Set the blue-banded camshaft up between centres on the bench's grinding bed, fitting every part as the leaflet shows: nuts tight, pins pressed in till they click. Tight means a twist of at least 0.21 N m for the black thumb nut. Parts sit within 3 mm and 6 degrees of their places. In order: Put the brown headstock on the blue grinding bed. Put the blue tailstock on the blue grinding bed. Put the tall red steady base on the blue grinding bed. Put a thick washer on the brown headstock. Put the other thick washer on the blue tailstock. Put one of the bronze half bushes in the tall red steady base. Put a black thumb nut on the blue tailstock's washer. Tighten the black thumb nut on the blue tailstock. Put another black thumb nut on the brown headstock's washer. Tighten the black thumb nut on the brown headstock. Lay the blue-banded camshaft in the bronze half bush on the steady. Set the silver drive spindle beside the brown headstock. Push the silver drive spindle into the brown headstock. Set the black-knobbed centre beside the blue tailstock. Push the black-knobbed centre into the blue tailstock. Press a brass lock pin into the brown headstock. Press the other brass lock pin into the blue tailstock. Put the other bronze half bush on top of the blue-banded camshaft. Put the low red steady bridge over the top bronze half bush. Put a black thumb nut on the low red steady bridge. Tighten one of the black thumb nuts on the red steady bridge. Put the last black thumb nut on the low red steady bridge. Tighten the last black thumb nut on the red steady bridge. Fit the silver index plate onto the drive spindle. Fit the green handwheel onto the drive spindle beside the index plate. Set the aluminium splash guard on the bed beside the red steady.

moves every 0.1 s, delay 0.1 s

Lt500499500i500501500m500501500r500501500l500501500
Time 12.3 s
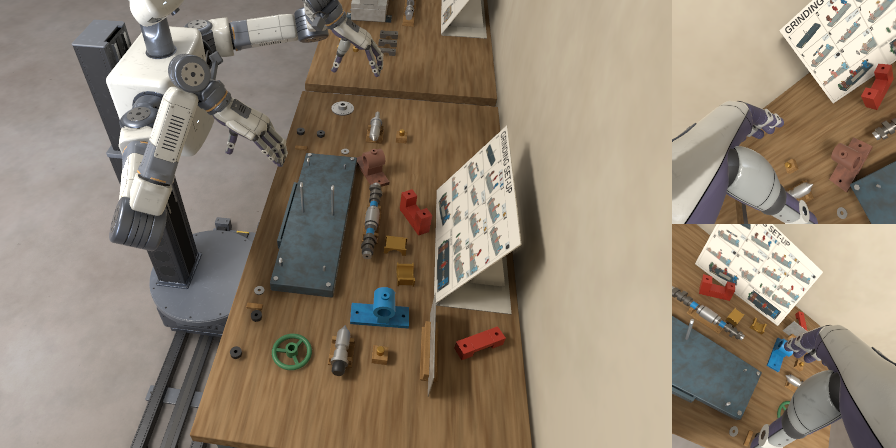C548 R456689476500600500599500486096t515488623i521606624m504606625r487607622l472604602e399701434 L513698574500600500401500514096t515512623i521394624m504394625r487393622l472396602e480701643

L501505499500503500500t500489501i500512501m500512500r500512500l500509505e499501506
L503512498500507500500i500513501l500508504e498501511
L506521497500512500500t500485501i500513500m500512500r500512500e496502520
L508528496500516500500t500494500i500505500m500505500r500505500l501504502e495505523
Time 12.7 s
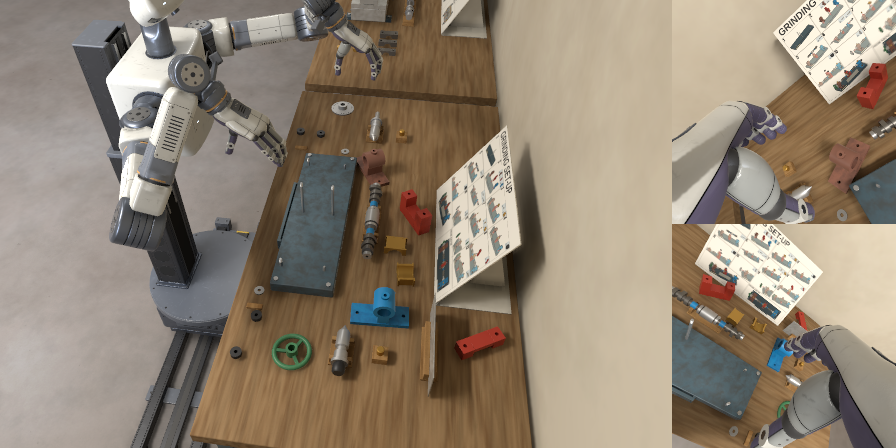C548 R456689476500600500599500486096t515488623i521606624m504606625r487607622l472604602e399701434 L514703573500600500403500522078t515500624i521408625m504406625r487405622l472405607e480701647

L509533495500519500500t500494500i500505500m500505500r500505500l500505502
L510535495500520500500t500499500i500501500m500501500r500505500
L510535494499521500500t500491500i500505500m500502500l500503501
L510536494499521500500t500499500i500501500m500501500
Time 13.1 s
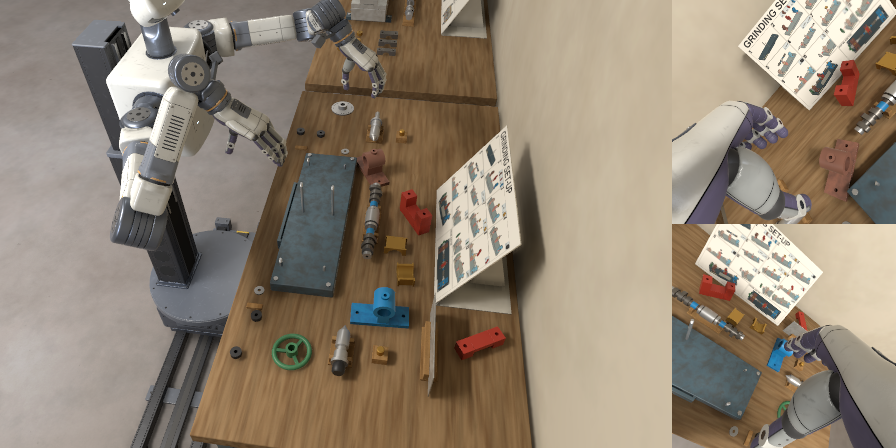C548 R456689476500600500599500486096t515488623i521606624m504606625r487607622l472604602e399701434 L517714572500600501410500544070t515495624i521412625m504410625r488411622l472410609e479706652

L510536494499521500500t500491500i500505500m500503500
L510535495500520500500t500503500i500499500e496528503
L510535494500520500500
L510536494500521500500
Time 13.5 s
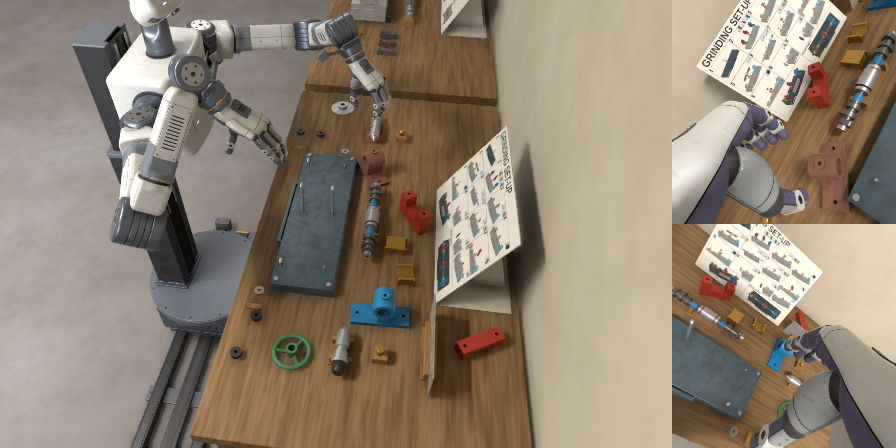C548 R456689476500600500599500486096t515488623i521606624m504606625r487607622l472604602e398701434 L521729569500600500428500570064t515492625i521414625m504412625r488412622l473412610e477719654

L510536494500521500500t500502500
L510536495499521500500
L510536494499520500500
L509536495500519500500
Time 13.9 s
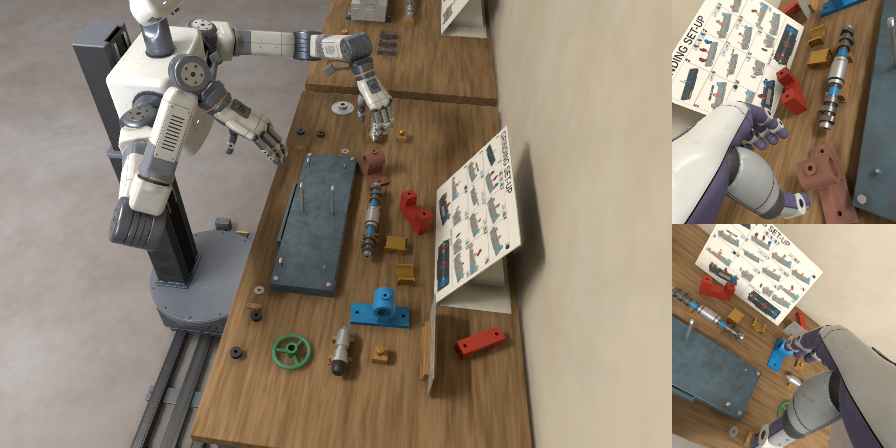C548 R456689476500600500599500486096t515488623i521606624m504606625r487607622l472604602e398701434 L525744567500600500451500587066t515494625i521413625m504412625r488412622l473412610e476727653

L507533495500514500500
L504529497500508500500
L501520499500503499500
hold
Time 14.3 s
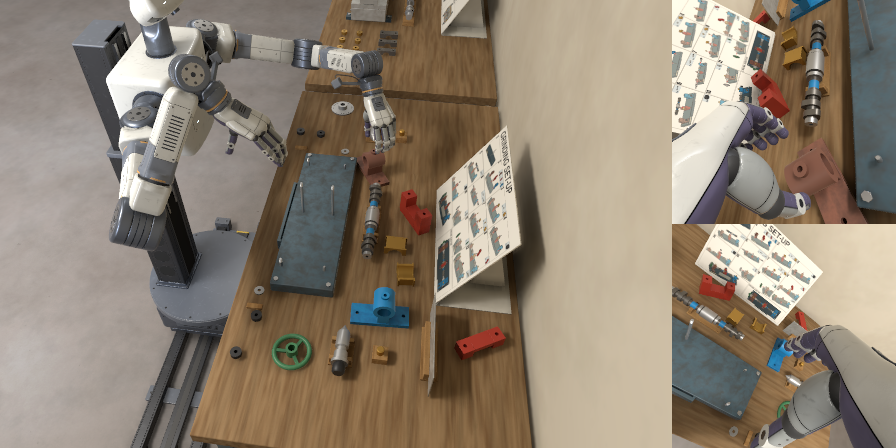C548 R456689476500600500599500486096t515488623i521606624m504606625r487607622l472604602e398701434 L527755566500600500463500593066t515494625i521413625m504412625r488412622l473412610e475732651

hold
hold
hold
L501510500
L502521500
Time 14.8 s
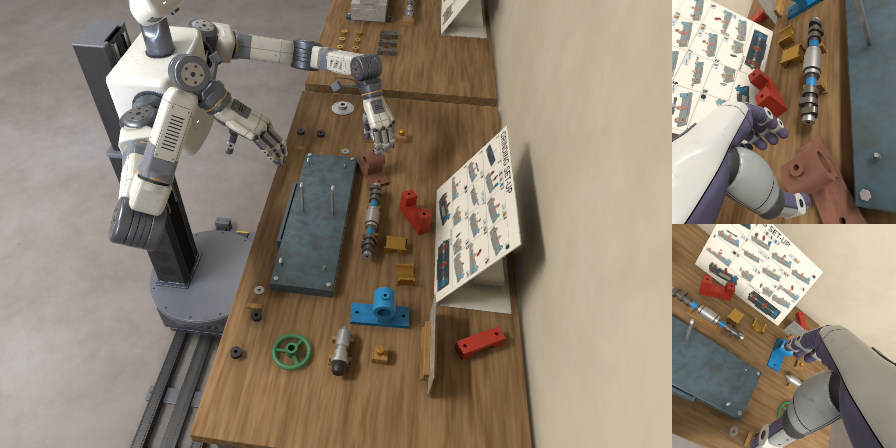C548 R456689476500600500599500486096t515488623i521606624m504606625r487607622l472604602e398701434 L527755566500600500463500593066t515494625i521413625m504412625r488412622l473412610e474733651

L501531500
L501531500
L500528500
L500522500
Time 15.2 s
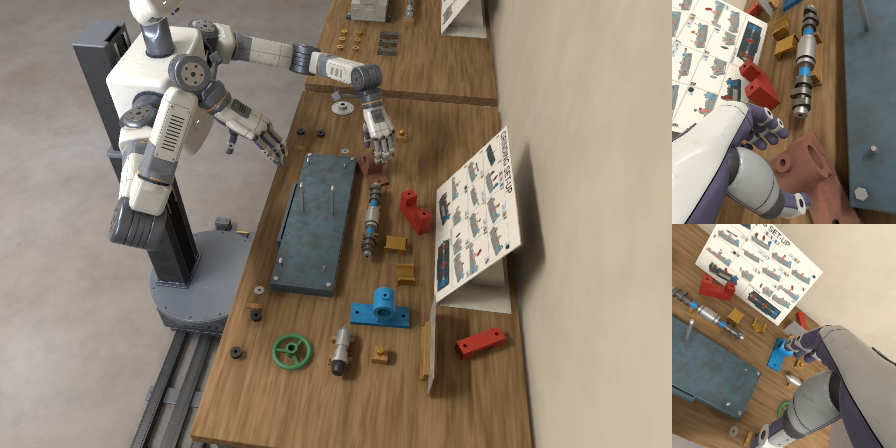C548 R456689476500600500599500486096t515488623i521606624m504606625r487607622l472604602e398701434 L528767566500600500463500593066t515494625i521413625m504412625r488412622l473412610e472738652

L500513500
hold
hold
hold
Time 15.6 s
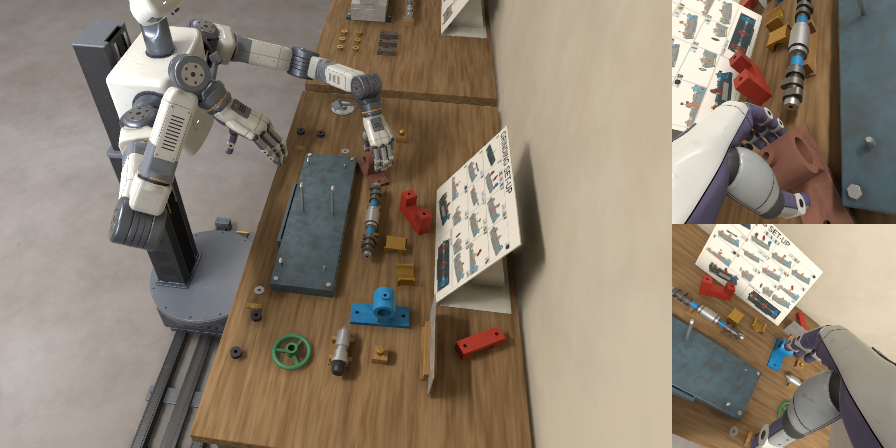C548 R456689476500600500599500486096t515488623i521606624m504606625r487607622l472604602e398701434 L528771566500600500463500593066t515494625i521413625m504412625r488412622l473412610e472740652

Lt502485500i500514500m500512500r500514500
Lt502475501i502507502m499508503r498510502
L500500500t504467497i502517499m500516497r498516498
Lt504464491i501517497m500516496r499516496
Lt504464489i500517497m501516495r499516497
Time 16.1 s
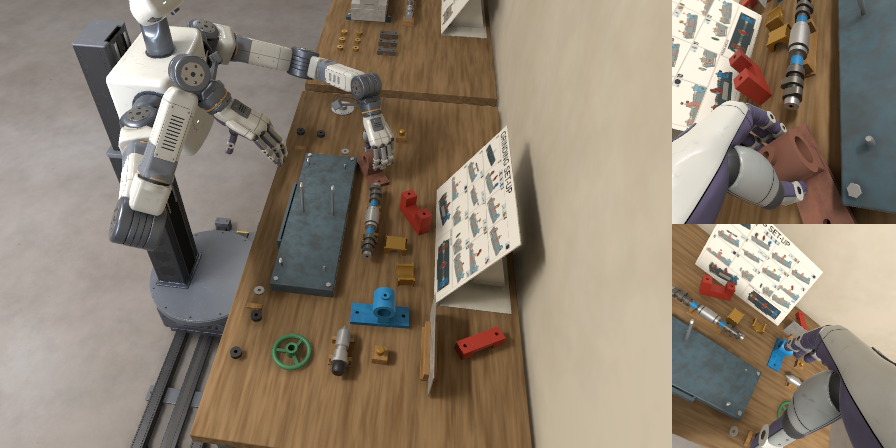C548 R456689476500600500599500486096t515488623i521606624m504606625r487607622l472604602e398701434 L528771566500600500463500593042t517480626i523423626m504423626r486422622l473412610e472740652

Li500517497m501516495r499516496
Lr500516496
Lt502464489r502513496
Lr502508498
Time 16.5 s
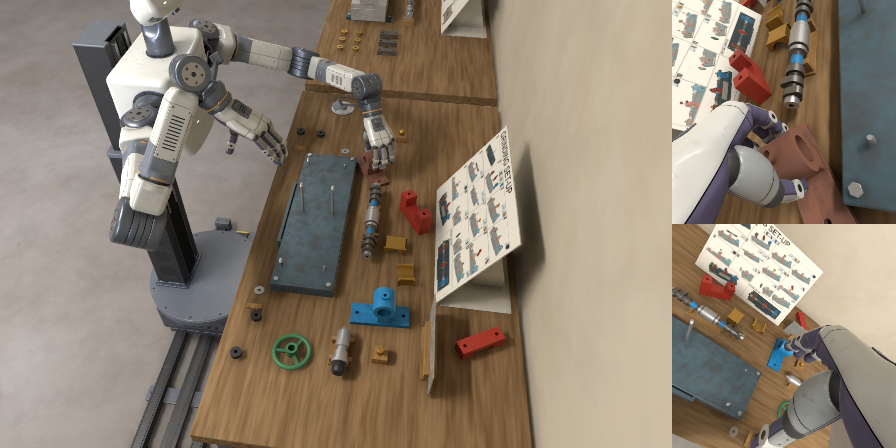C548 R456689476500600500599500486096t515488623i521606624m504606625r487607622l472604602e398701434 L528771566500600500463500593040t519480626i525424626m505424626r483433620l470413610e472740652

Lr502505499
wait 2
L498486498
L496473498500499500500e505486503
L492456498499495500500
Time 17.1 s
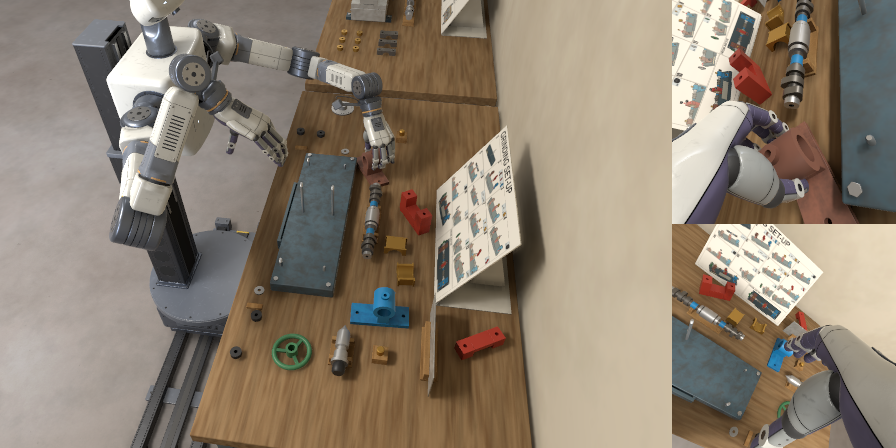C548 R456689476500600500599500486096t515488623i521606624m504606625r487607622l472604602e399701434 L528769566500600501463499593041t519480626i525424626m505424626r484433620l470413610e472738652

L487446499499490500500
L480445499499485500500
L476456498499481500500
L476469499499480500500
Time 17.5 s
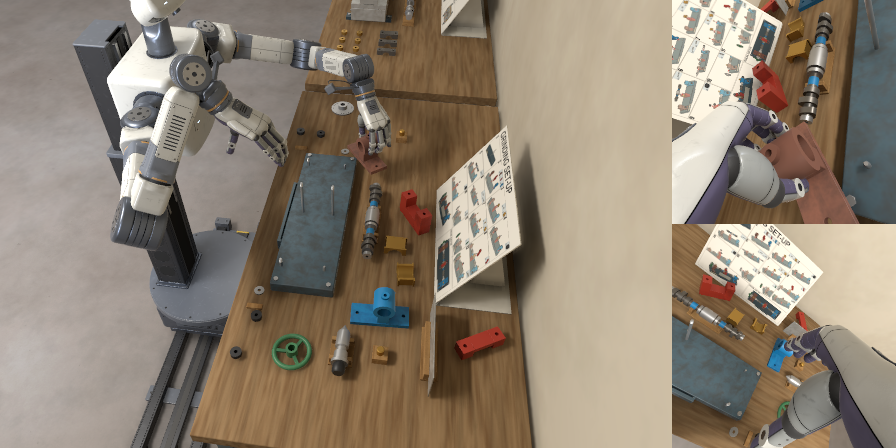C548 R456689476500600500599500486096t515488623i521606624m504606625r487607622l472604602e399701434 L522754565499600500450500587041t519480626i525424627m505424626r484434620l470413610e474733654

L476481499499480501500
L477486499500480501500
L476488499500480500500
L475489498500480500500
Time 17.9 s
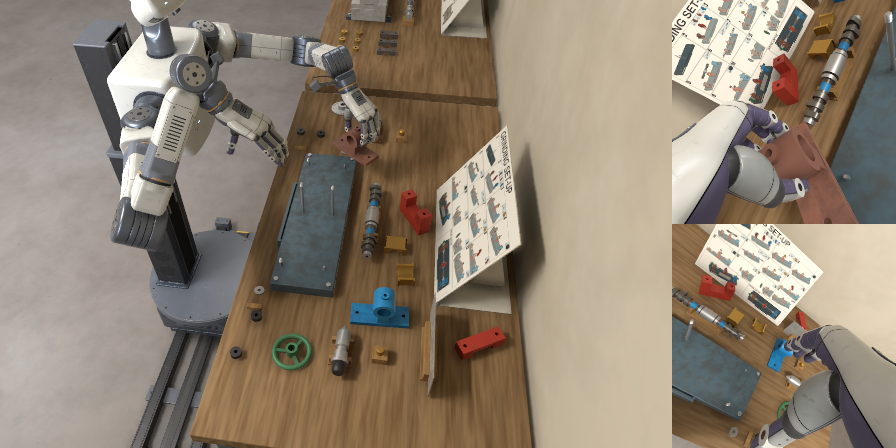C548 R456689476500600500599500486096t515488623i521606624m504606625r487607622l472604602e399701434 L513748565499600499426500567041t519480626i525424627m505424626r484434620l470413610e474731656

L474490498499480500500
L476491499499480501500
L476492499500480501500
L476493499500480501500
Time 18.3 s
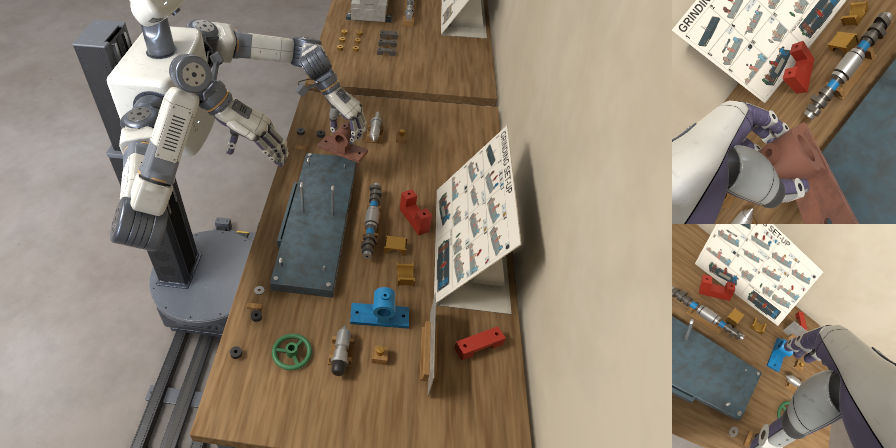C548 R456689476500600500599500486096t515488623i521606624m504606625r487607622l472604602e399701434 L503746565499600497411500545041t519480626i525424627m505424626r484434620l470413610e474731653

L475494499500480501500
L477500499500481501500e505496488
L480506499500484501500e505491492
L486513499500489500500e504489500
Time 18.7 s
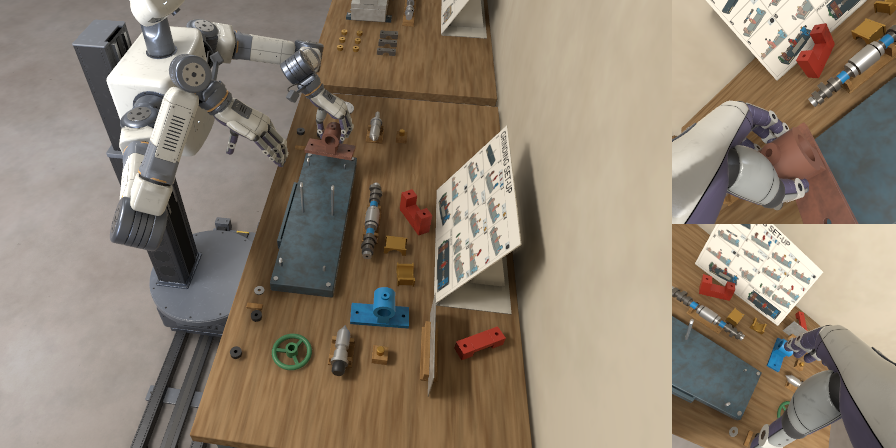C548 R456689476500600500599500486096t515488623i521606624m504606625r487607622l472604602e398701434 L495748564499600497402500521041t519480626i525424627m505424626r484434620l470413610e476730649

L492515500500494500500e502492503
L498510501e501493505
Le501495503
L499496500
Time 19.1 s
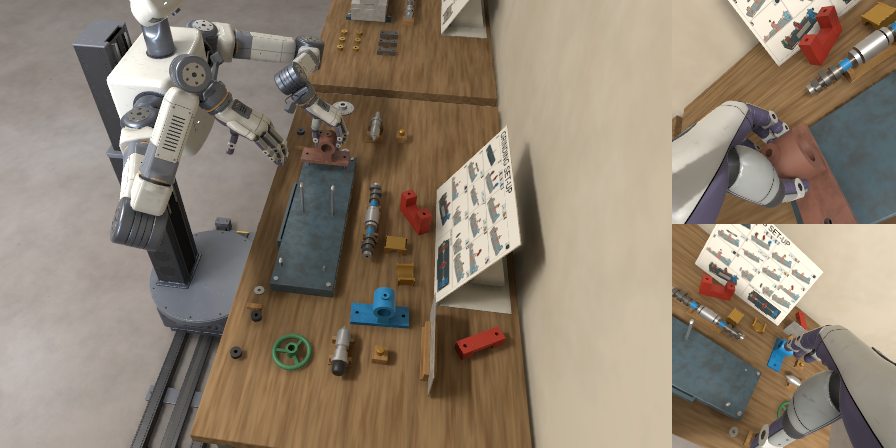C548 R456689476500600500599500486096t515488623i521606624m504606625r487607622l472604602e399701434 L493754564499600497401500516041t519480626i525424627m505424626r484434620l470413610e476728650

hold
hold
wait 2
L498494500
hold
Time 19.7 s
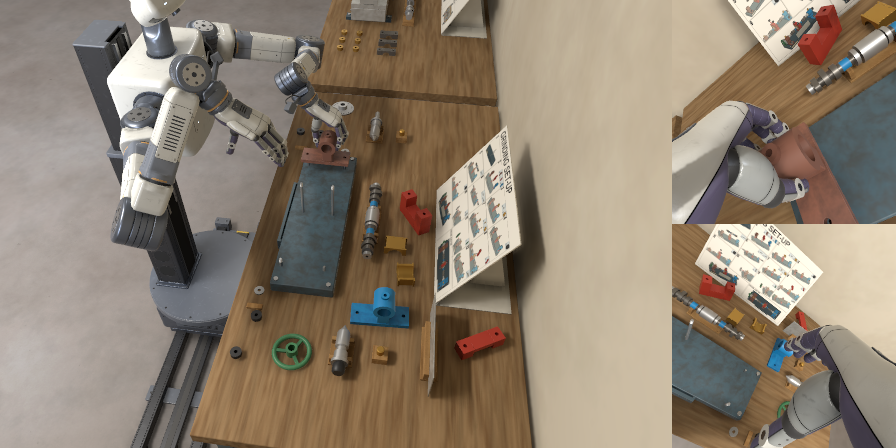C548 R456689476500600500599500486096t515488623i521606624m504606625r487607622l472604602e399701434 L493754564499600497401500516041t519480626i525424627m505424626r484434620l470413610e476728650

hold
hold
hold
L500496501
L500498502
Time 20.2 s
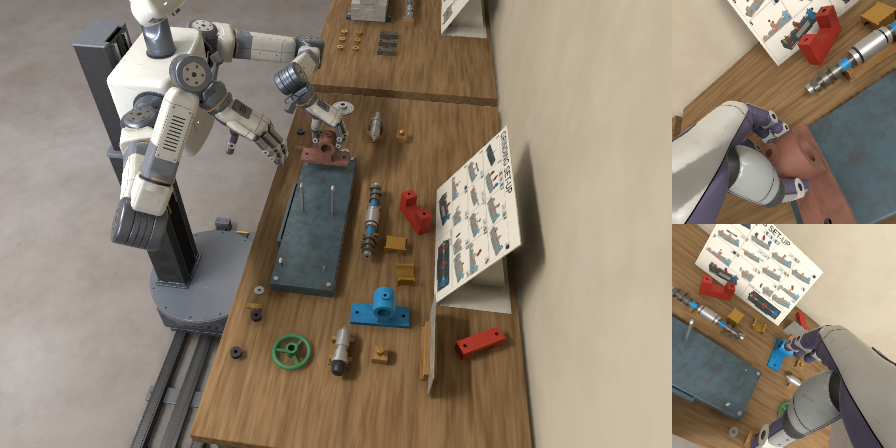C548 R456689476500600500599500486096t515488623i521606624m504606625r487607622l472604602e399701434 L493753564499600497401500516041t519480626i525424627m505424626r484434620l470413610e476728650

L500499502
L499500502
L499500501
L499501501
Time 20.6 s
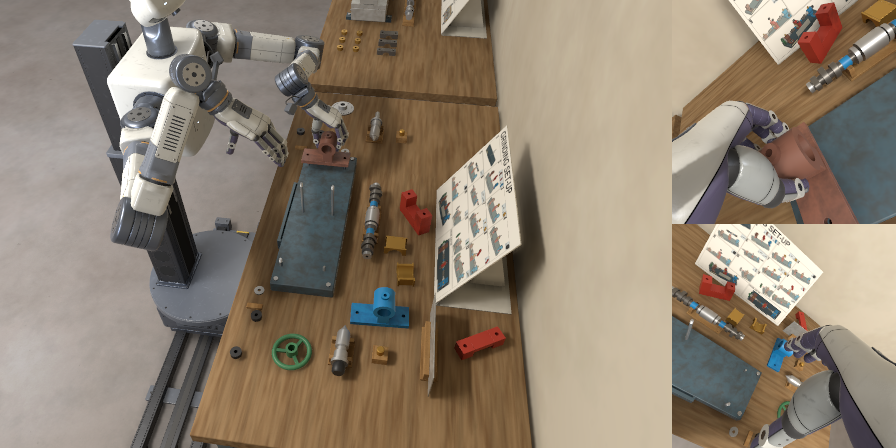C548 R456689476500600500599500486096t515488623i521606624m504606625r487607622l472604602e399701434 L493755565499600497401500516041t519480626i525424627m505424626r484434620l470413610e476729651

L499500500
L499500500500499500500
L499500500
L499501500
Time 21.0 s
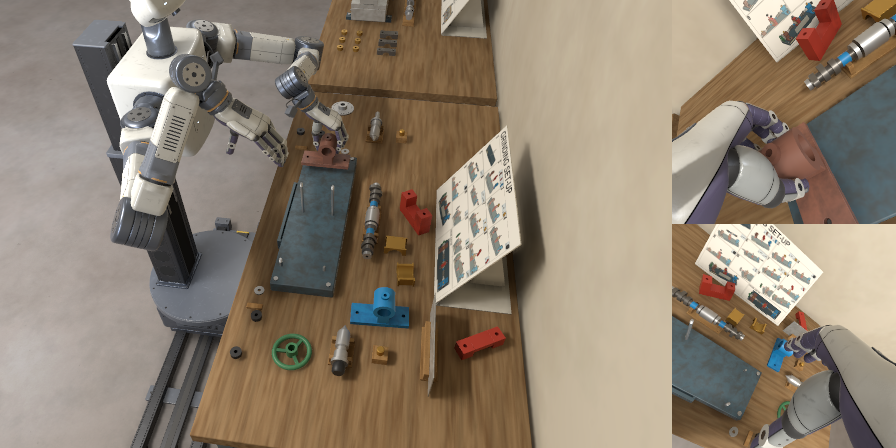C548 R456689476500600500599500486096t515488623i521606624m504606625r487607622l472604602e399701434 L493758565499600497401500515041t519480626i525424627m505424626r484434620l470413610e475731651

L499501500
L499501501
L499500501
L499500500
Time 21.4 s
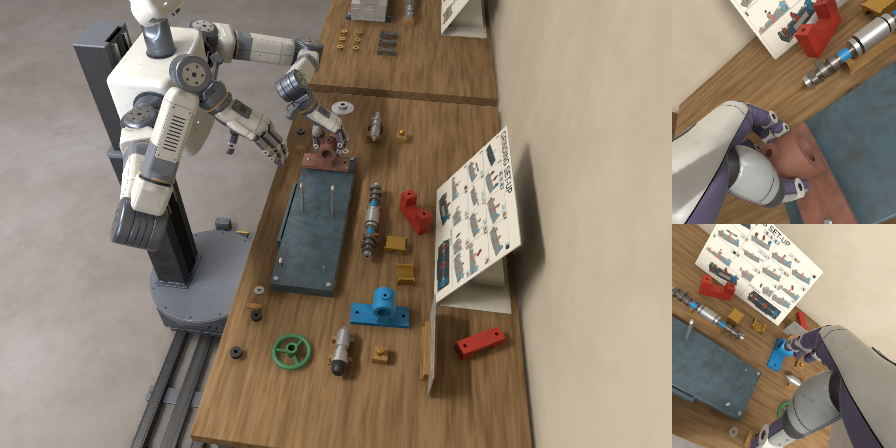C548 R456689476500600500599500486096t515488623i521606624m504606625r487607622l472604602e399701434 L493760565499600497401500515041t519480626i525424627m505424626r484434620l470413610e475732651

L499500500
L499500500
L499500500
L499500500
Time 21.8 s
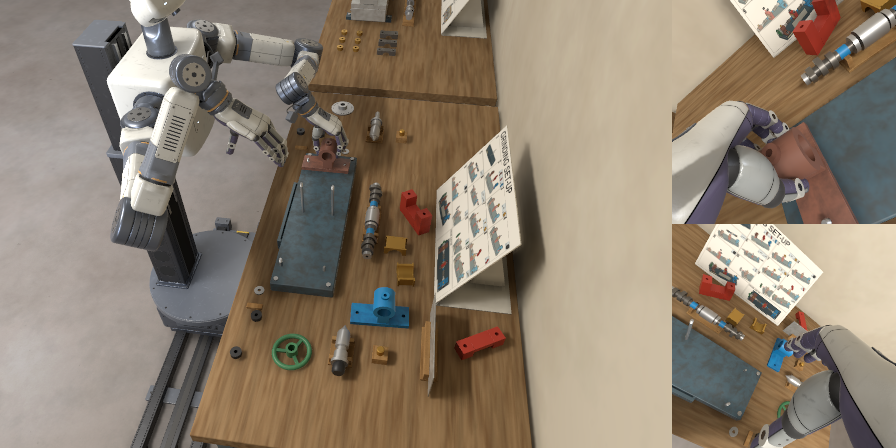C548 R456689476500600500599500486096t515488623i521606624m504606625r487607622l472604602e399701434 L493762565499600497401500515041t519480626i525424627m505424626r484434620l470413610e474733651

L499499500
hold
hold
L498500500t500481496i499509499m500508498r501502499l501499500
Lt500501500i500501500m500501500r500501500l500499500
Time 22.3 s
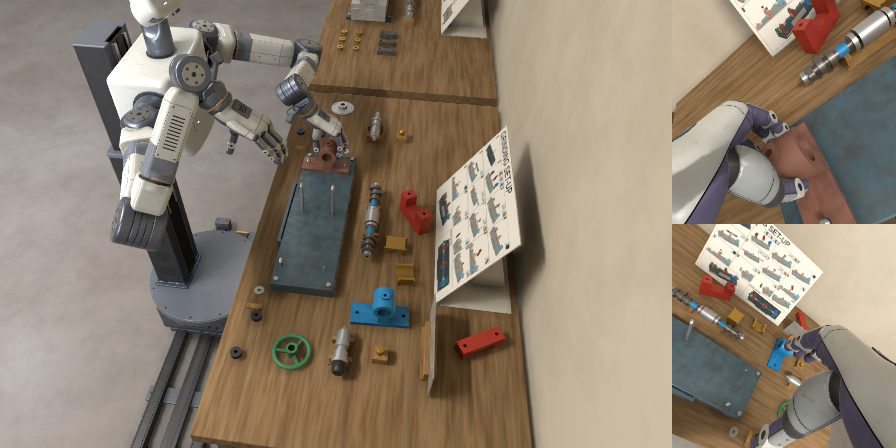C548 R456689476500600500599500486096t515488623i521606624m504606625r487607622l472604602e399701434 L493763565499600496401500515041t519480626i525424627m505424626r484434620l470413610e474734652

Lt500502500i500498500m500498500r500498500l500498499
L499500500t500504500i500496500m500496500r500496500l501496499
Lt499511499i499492499m500491499r499486500l501492497
Lt497512498i498490498m499488499r500482501l502492497
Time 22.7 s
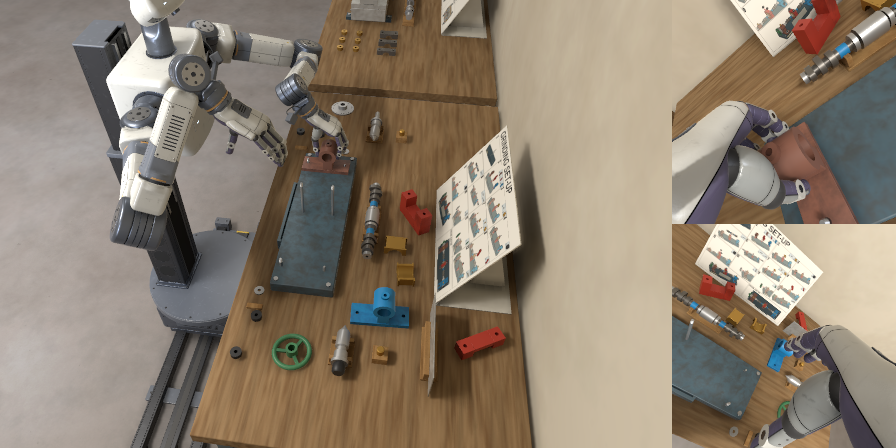C548 R456689476500600500599500486096t515488623i521606624m504606625r487607622l472604602e399701434 L493763565499600496401500515048t520483626i526420627m505420626r484432620l470412610e474734652

Lt497507499i497496499m499494500r503482501l502496498
Lt497501499i497501500m499502500r503488500l502498499
Lr502498500l502501500
Lr502503500l501502501
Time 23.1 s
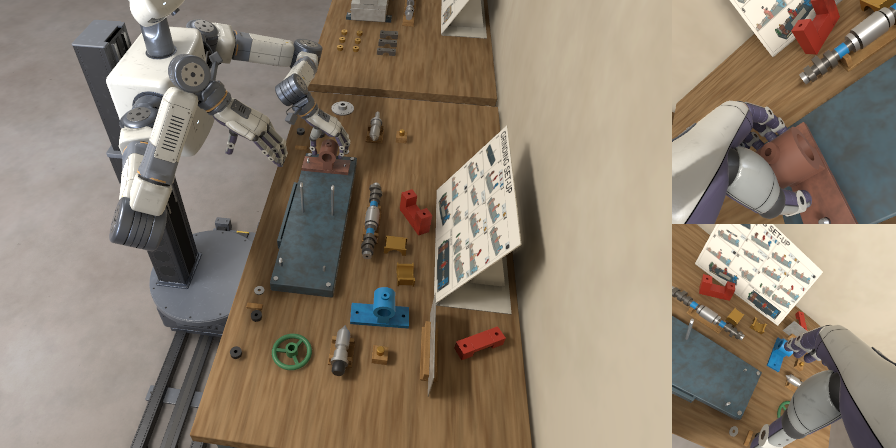C548 R456689476500600500599500486096t515488623i521606624m504606625r487607622l472604602e399701434 L493763564499600496401500515062t516491625i522415626m504414626r486411621l472408608e474734651

Lt499499500i499501500l500504501
Lm500501500l499501500
hold
Ll500501500
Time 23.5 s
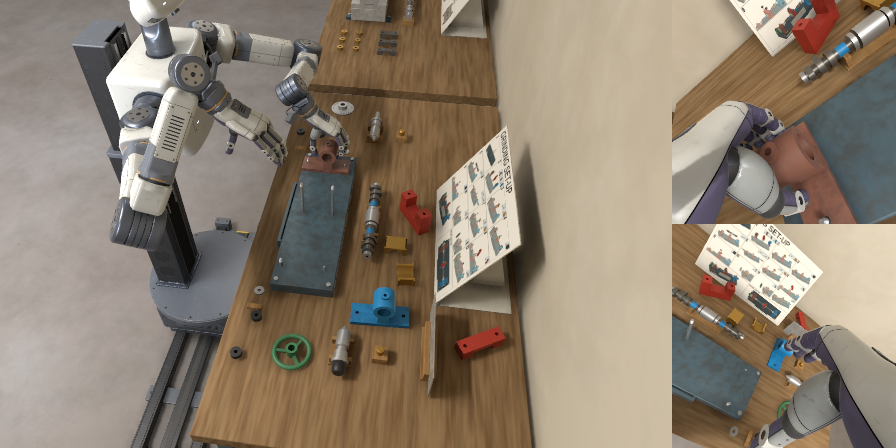C548 R456689476500600500599500486096t515488623i521606624m504606625r487607622l472604602e399701434 L493763565499600496401500515059t515490625i521416626m504416625r488415621l472412609e474734651

L500495500e502494501
L500485500
L500474500
L500467500
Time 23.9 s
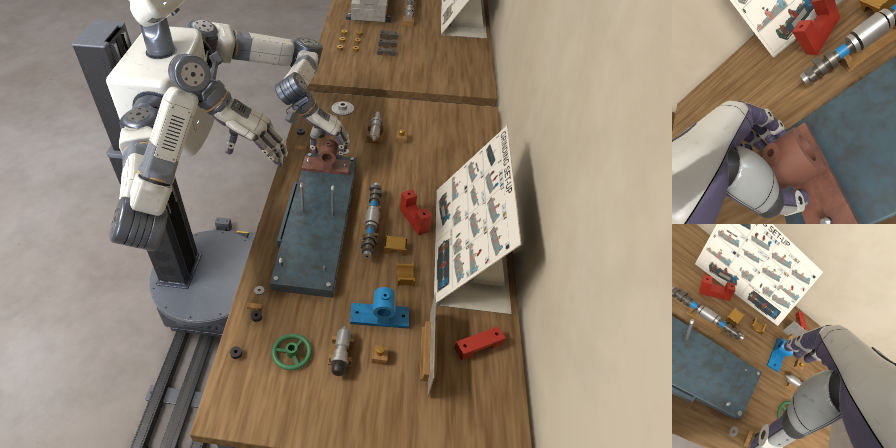C548 R456689476500600500599500486096t515488623i521606624m504606625r487607622l472604602e399701434 L493761565499600497401500515059t515490625i521416626m504416625r488415621l472413609e475732651

L500468500e506480497
L500473500e506475498
L500482500e505476501
Le503485502
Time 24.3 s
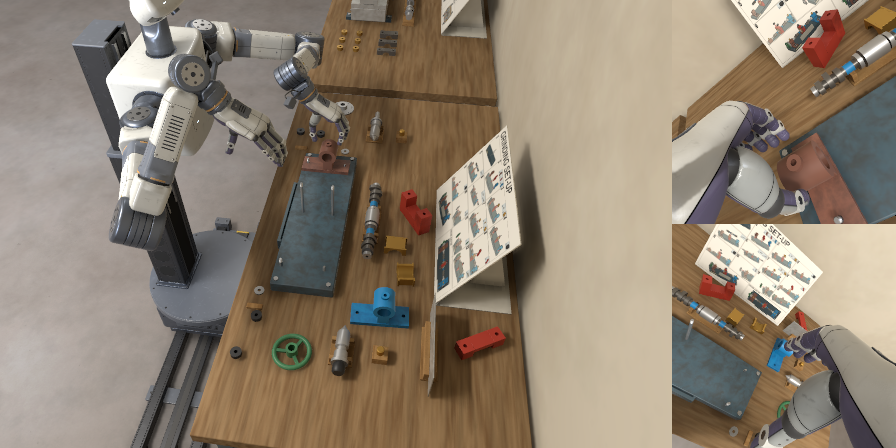C548 R456689476500600500599500486096t515488623i521606624m504606625r487607622l472604602e398701434 L493748565499600496401500515059t515490625i521416626m504416625r488415621l472413609e478722650

L500498500
hold
hold
hold
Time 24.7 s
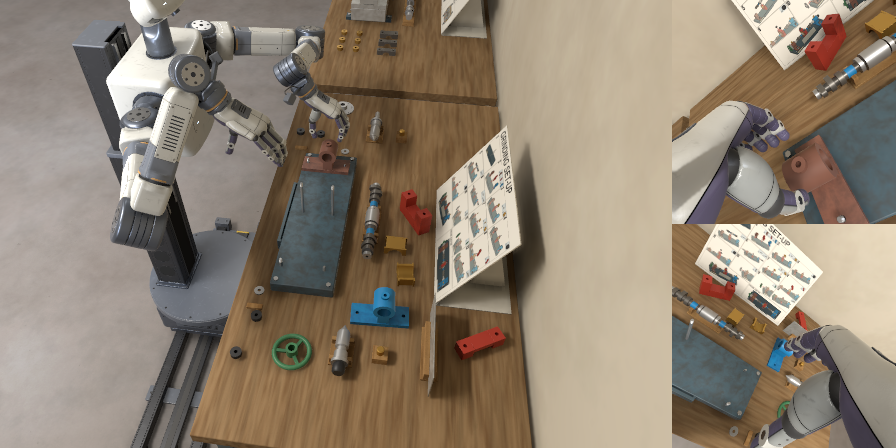C548 R456689476500600500599500486096t515488623i521606624m504606625r487607622l472604602e399701434 L493747565499600496401500515059t515490625i521416626m504416625r488415621l472413609e478720651

hold
hold
L501501500
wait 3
R510506500t500505501i500495501m500494500r500494500l500496502e497500499 L501500510
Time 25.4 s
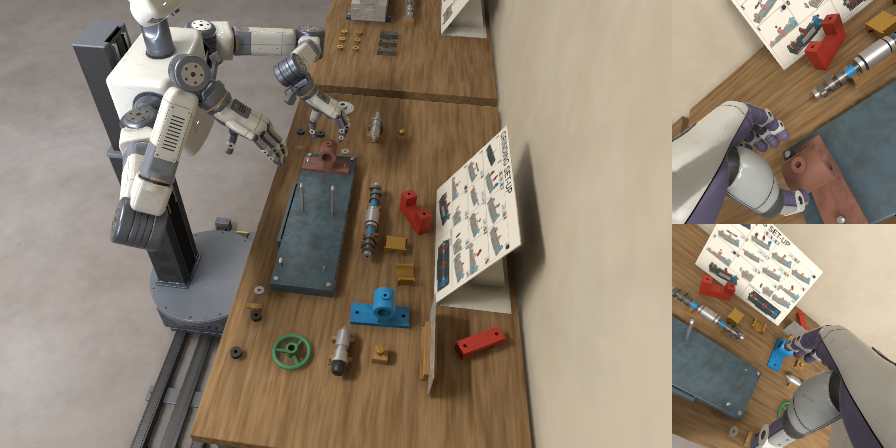C548 R456689476500600500599500486096t515488623i521606624m504606625r487607622l472604602e399701434 L493747565499600496401500515059t515490625i521416626m504416625r488415621l472413609e478721651

R521514500t500512501i500488501m500488500r500488500l500491505e497501499 L503500521501500500500
R533522501i500486501m500488500r500488500l500492504e502503500 L505500533502499500500
R540527502500499500500t500513500i500489500m500488500r500488500l500494503 L506500537502499500500
R546531501t500505501i500499500m500498500r500494500l501495502 L505500533502499499500
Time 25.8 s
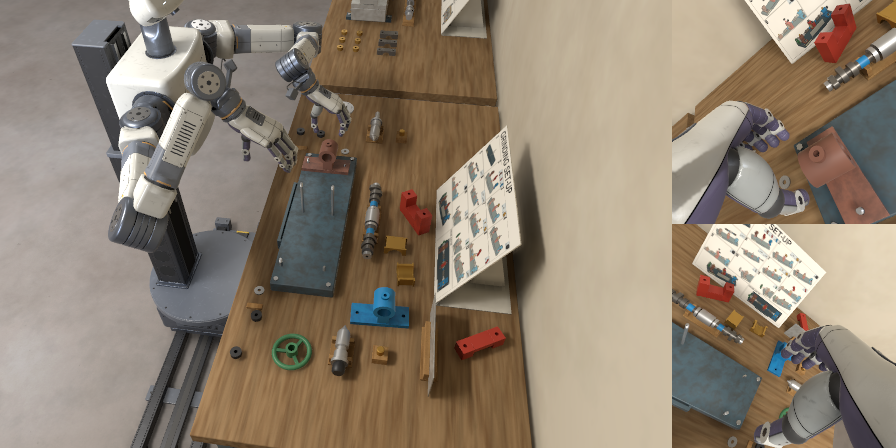C548 R464694476500600500599500486079t515499624i521592626m504594625r488595622l472596607e399702434 L494747573499600498401500515059t515490625i521416626m504416625r488415621l472413609e476720657

R548533500t501519500i500491500m500494500r500495500l501494502 L503500524
R549533500500499499500t500507500i500498500m500498500 L501500512501500500500
R549532500t501519498i500490500m500494500l500498501
R549532501500499499500t499493500i500502500m500499500
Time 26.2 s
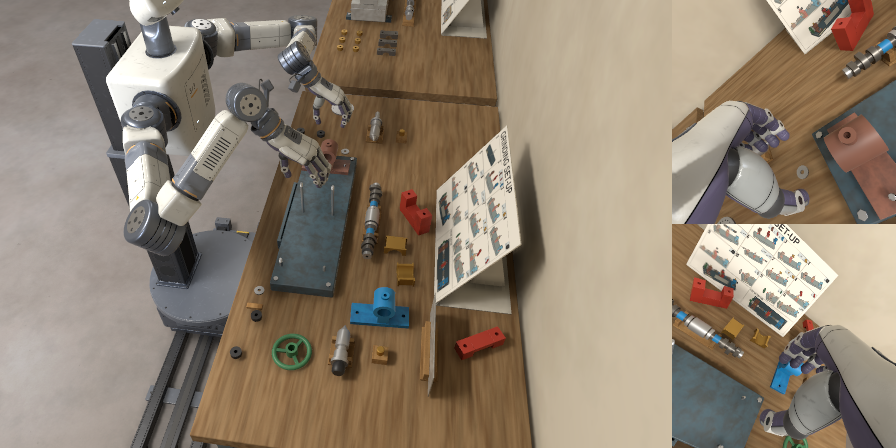C548 R485708477500600500599500488057t515515625i521585626m504588625r488588622l473590609e408707437 L495747582500600500401500514059t515490625i521416626m504416625r488415621l472413609e472720667

R549533501m500499500
R549533501500499500500
R548532501
R548532501500499499500
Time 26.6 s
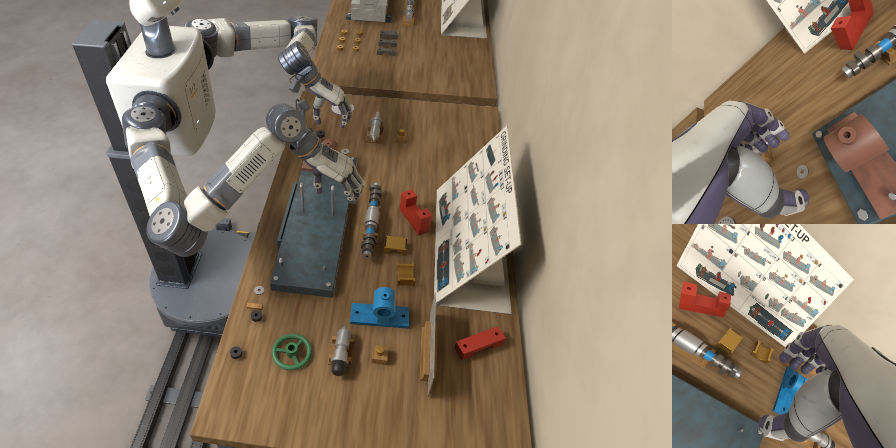C548 R502720477499600500599501489065t514507625i521587626m504587625r488588622l473590609e416711440 L495747582500600500401500514059t515490625i521416626m504416625r488415621l472413609e472720667

R548532501
R548532500
R547533501499499499500
R542535501
